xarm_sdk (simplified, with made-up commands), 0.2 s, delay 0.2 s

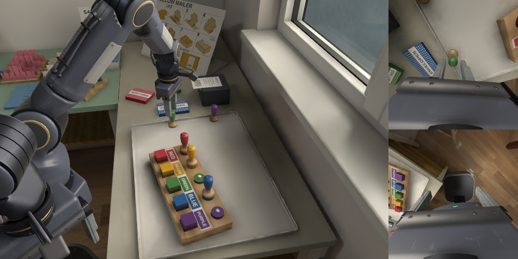R 373 56 251, 0 0 -100, 0 -100 0, 110. L 57 625 75, 0 0 -100, 35 -94 0, 36. Base. Camera 680 20 688, -50 59 -63, 77 64 -2
right.set_servo_cartesian([373.2, 55.9, 251.0, 179.9, 0.1, 0.0])
right.set_gripper_position(850)
left.set_servo_cartesian([57.0, 624.6, 75.0, -180.0, 0.1, 20.2])
left.set_gripper_position(276)
base.move(0.0, 0.0, 0.0)

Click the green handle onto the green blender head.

right.set_servo_cartesian([373.1, 56.3, 251.0, 180.0, 0.1, 0.0])
left.set_servo_cartesian([56.7, 624.1, 32.1, -179.9, -0.3, 20.3])
left.set_gripper_position(99)
base.move(0.1, 0.0, 0.0)
